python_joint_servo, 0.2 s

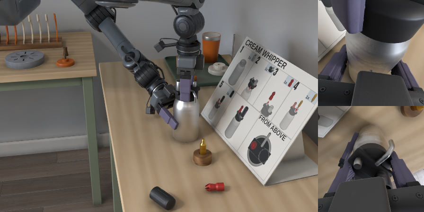R joints 90 12 -105 73 -75 4 161, 548 -69 1004, 0 0 -100, -17 -98 0, 67. L joints 36 25 -77 84 2 -12 46, 545 -66 907, 59 -70 -40, -76 -65 0, 79. Torso joints 606. Base. Camera 493 -1244 1549, -2 89 -45, 100 2 0
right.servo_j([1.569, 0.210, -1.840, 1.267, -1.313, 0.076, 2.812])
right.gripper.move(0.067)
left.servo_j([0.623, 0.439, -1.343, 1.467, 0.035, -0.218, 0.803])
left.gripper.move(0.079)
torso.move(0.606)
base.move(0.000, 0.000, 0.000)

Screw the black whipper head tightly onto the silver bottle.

right.servo_j([1.548, 0.213, -1.804, 1.256, -1.339, 0.052, 2.979])
right.gripper.move(0.055)
left.servo_j([0.618, 0.436, -1.343, 1.470, 0.049, -0.233, 0.799])
left.gripper.move(0.070)
